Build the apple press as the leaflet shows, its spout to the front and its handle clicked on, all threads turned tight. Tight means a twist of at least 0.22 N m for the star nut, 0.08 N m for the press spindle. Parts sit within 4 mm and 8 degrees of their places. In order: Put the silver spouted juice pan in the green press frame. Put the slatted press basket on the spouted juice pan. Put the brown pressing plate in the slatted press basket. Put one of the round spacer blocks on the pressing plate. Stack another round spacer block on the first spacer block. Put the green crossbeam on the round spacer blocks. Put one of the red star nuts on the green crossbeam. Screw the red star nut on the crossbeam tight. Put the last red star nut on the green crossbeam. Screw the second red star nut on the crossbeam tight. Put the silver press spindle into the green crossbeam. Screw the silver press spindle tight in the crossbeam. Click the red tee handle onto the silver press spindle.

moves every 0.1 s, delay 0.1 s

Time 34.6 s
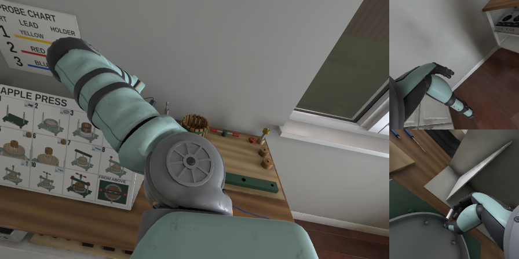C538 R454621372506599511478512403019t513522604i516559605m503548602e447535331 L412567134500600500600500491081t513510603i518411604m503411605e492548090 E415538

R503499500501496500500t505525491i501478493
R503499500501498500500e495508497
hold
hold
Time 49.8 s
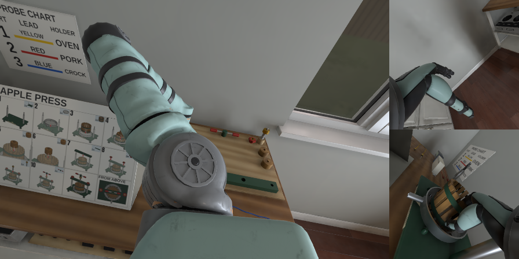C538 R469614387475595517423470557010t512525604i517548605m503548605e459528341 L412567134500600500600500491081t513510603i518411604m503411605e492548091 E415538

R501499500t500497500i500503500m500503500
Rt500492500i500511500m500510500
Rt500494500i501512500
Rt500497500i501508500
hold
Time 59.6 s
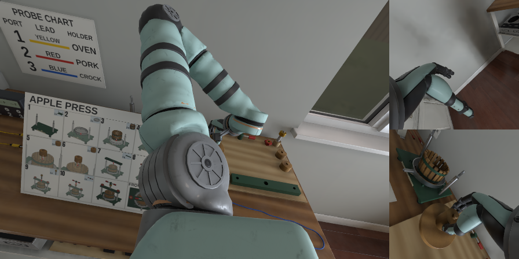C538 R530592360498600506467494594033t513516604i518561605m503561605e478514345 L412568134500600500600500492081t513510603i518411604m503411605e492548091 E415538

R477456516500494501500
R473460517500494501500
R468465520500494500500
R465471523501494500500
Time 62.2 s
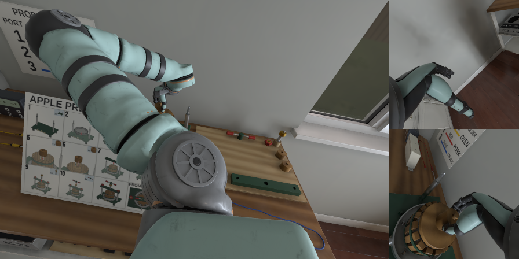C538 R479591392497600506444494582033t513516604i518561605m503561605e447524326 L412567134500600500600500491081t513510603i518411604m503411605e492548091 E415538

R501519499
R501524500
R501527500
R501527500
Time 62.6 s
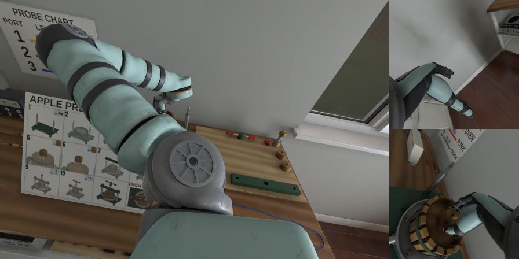C538 R479603392497600506444493582033t513516604i518561605m503561605e447531330 L412567134500600500600500491081t513510603i518411604m503411605e492548091 E415538

R501524500
R501517499
R501510499
hold
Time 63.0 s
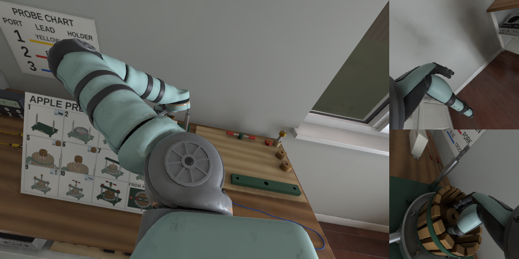C538 R479612392497600506444493582033t513516604i518561605m503561605e447535332 L412567134500600500600500491081t513510603i518411604m503411605e492548090 E415538

R501499500
hold
Rt500518496
hold
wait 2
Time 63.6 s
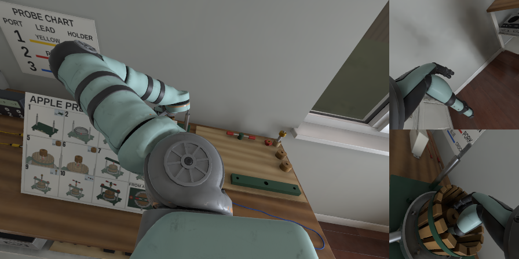C538 R479612392497600506444493582034t512515604i518561605m503562605e447536332 L412567134500600500600500491081t513510603i518411604m503411605e492548091 E415538

hold
Rt500509498i500494499m500497499
Rt501500500i500499500m500499500
Rt500499500i500501500m500501500
Rt500499500i500502500m500502500
Rt500499500i500503500m500503500
Rt500498500i500503500m500503500
R501500500t500496500i500504500m500505500
Rt500497500
hold
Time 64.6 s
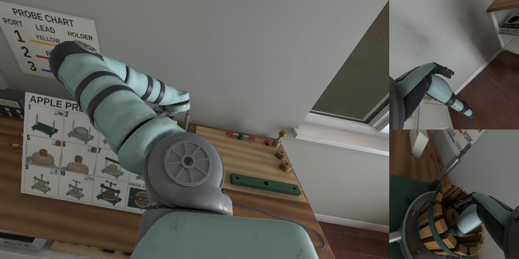C538 R479613392497600506444493582043t512511604i518566605m503566605e447536332 L412567134500600500600500491081t513510603i518411604m503411605e492548091 E415538

hold
Rt501500500
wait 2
R500484500
R500468500
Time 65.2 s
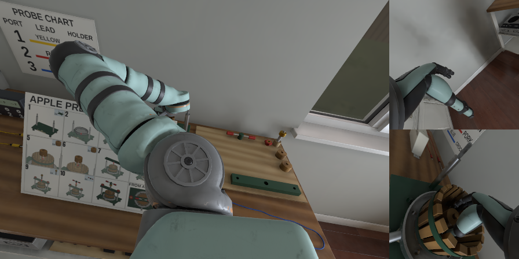C538 R479610392497600506444493582045t513510604i518567605m503568605e447535331 L412567134500600500600500491081t513510603i518411604m503411605e492548090 E415538

R501457499
R503451499
R509449500
R516452501500501500500t500498500i500503500m500503500
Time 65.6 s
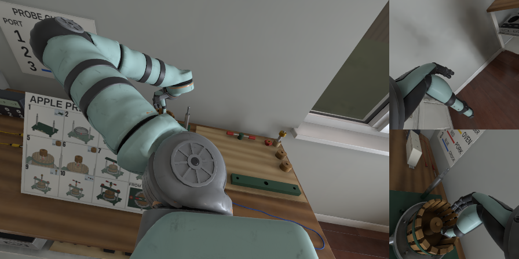C538 R481589392497600506444493582045t513510604i518567605m503568605e447524327 L412568134500600500600500492081t513510603i518411604m503411605e492548091 E415538

R526463502500507500500t500494500i500507500m500506500
R534476502499514500500
R542488502499517500500
R548495503500517500500
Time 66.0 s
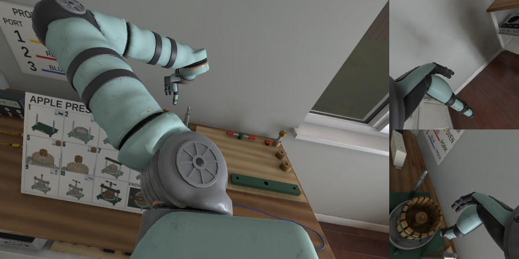C538 R495578393498600505459494591056t513505604i518574605m503574605e452519329 L412568134500600500600500492081t513510603i518411604m503411605e492548091 E415538

R552498503499518500500
R553500502499518500500
R553500500500517499500
R553499498500516499500
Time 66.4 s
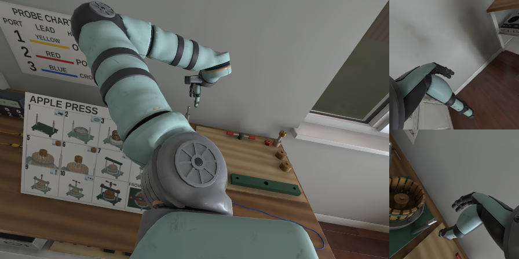C538 R515578393498600505482495598057t513504604i518574605m503574605e459520337 L412567134500600500600500491081t513510603i518411604m503411605e492548091 E415538

R553499496499516499500
R553500494499516499500
R550500493500516500500
R547500493500516500500
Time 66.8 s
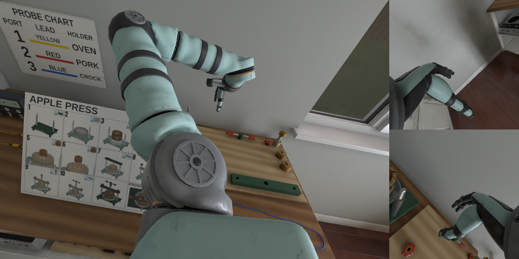C538 R541578391500600504510496599057t513504604i518574605m503574605e473522347 L412567134500600500600500491081t513510603i518411604m503411605e492548091 E415538

R546500491500517500500
R546499490500517500500
R546499489499517499500
R547500488499518499500
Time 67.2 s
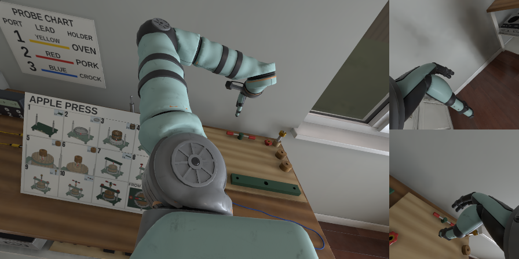C538 R561579387500600503535497594057t513504604i518574605m503574605e485524353 L412567134500600500600500491081t513510603i518411604m503411605e492548091 E415538

R548500487500518500500
R549500486500518500500
R550500485499518500500
R551499484499518500500
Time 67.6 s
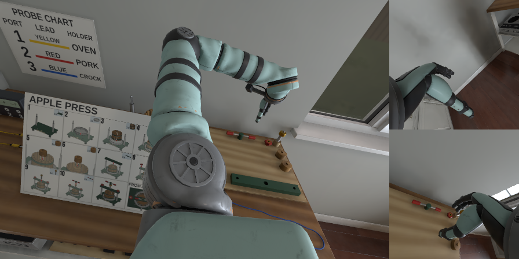C538 R583579380500600501559499580057t513504604i518574605m503574605e500526356 L412568134500600500600500491081t513510603i518411604m503411605e491548091 E415538

R551499484500518499500
R550500485500517499500
R550501485500517500500
R548502485500518500500
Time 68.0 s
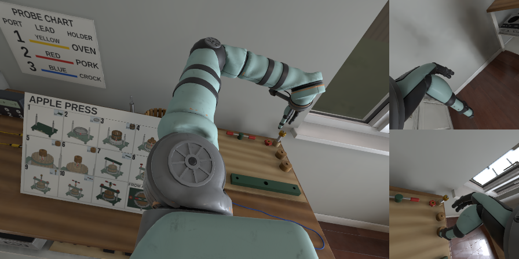C538 R602580374500600501577500564057t513504604i518574605m503574605e512528356 L411567134500600500600500491081t513510603i518411604m503411605e491548091 E415538

R542508487500518499500
R535515489500516499500
R526525492500510499500
R518534495500503499500
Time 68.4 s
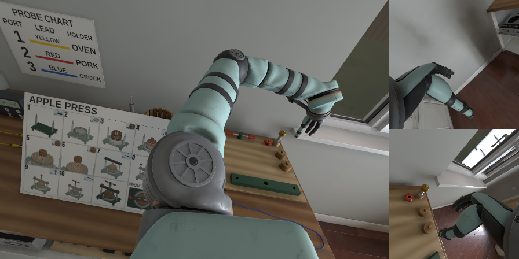C538 R621587368500600500591500542057t513504604i518574605m503574605e529533353 L411567134500600500600500491081t513510603i518411604m503411605e491548091 E415538

R510540498
R504541500
R500542500
R499541501
